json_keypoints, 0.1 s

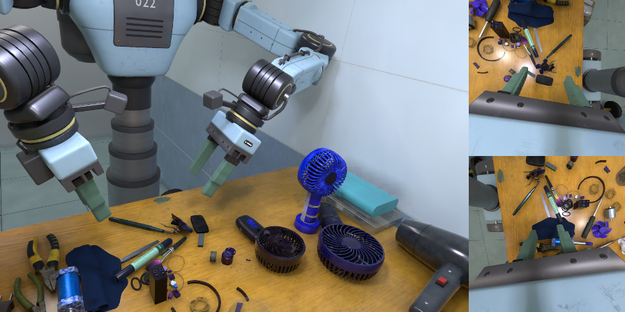R 467 -202 128, -5 34 -94, 98 17 1, 40. L 438 -8 114, -8 -52 -85, -99 17 -1, 73. Camera 885 -271 405, -73 54 -42, 55 83 12
{"right": {"points": [473.1, -242.2, 240.6, 437.4, -206.8, 127.6, 496.4, -196.4, 128.1]}, "left": {"points": [448.2, 54.2, 215.7, 392.2, 0.1, 113.3, 483.7, -16.0, 113.9]}}

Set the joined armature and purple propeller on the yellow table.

{"left": {"points": [449.8, 50.8, 231.3, 392.5, 3.5, 126.3, 483.3, -15.8, 126.4]}}
